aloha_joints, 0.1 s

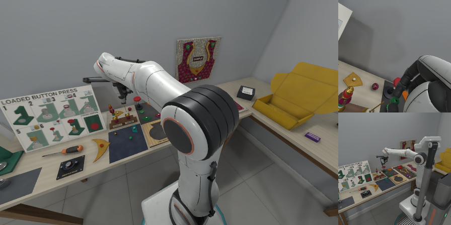R joints -15 3 96 -43 59 29, 654 97 185, 4 -1 -100, 95 -31 4, 3, tips 25 49 154, 26 83 156, 9 64 89, -14 61 79, -31 60 72. Torso joints 340. Base. Camera 16 119 595, 67 -34 -66, -45 -89 0
[-0.263, 0.044, 1.672, -0.742, 1.032, 0.506, 0.03, 0.025, 0.049, 0.154, 0.026, 0.083, 0.156, 0.009, 0.064, 0.089, -0.014, 0.061, 0.079, -0.031, 0.060, 0.072, 0.340, 0.000, 0.000, 0.000]

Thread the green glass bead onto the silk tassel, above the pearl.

[-0.263, 0.046, 1.673, -0.742, 1.029, 0.510, 0.00, 0.026, 0.053, 0.152, 0.027, 0.077, 0.154, 0.009, 0.063, 0.089, -0.014, 0.062, 0.079, -0.030, 0.059, 0.072, 0.340, 0.000, 0.000, 0.000]
